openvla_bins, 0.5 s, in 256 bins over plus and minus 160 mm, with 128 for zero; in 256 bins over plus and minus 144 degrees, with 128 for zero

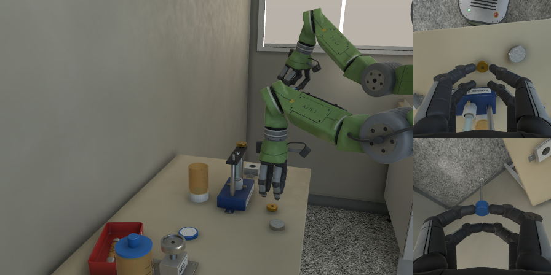R 302 -176 1400, -20 81 56, -82 18 -55, 17, tips 18 -16 131, 18 17 131, -18 5 130, -18 -6 130. L 177 143 1037, 0 95 31, -39 29 -88, 22, tips 18 19 147, 18 -19 147, -18 -19 147, -18 18 146. Base. Camera 519, 0 -95 -31

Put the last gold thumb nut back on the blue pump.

128 128 128 128 128 128 5 128 128 128 128 128 128 128 128 128 128 128 128 129 135 129 128 124 127 45 128 128 128 128 128 128 128 128 128 128 128 128 128 128 128
